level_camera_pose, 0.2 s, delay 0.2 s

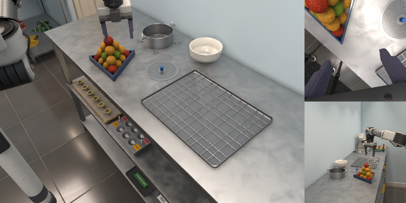R -149 460 832, 0 100 1, 99 0 15, 80. Base. Camera 1495, -4 69 72, 100 6 0
R463615458500600501599500515080 B500500500

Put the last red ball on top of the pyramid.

R474614442500600501599500515080
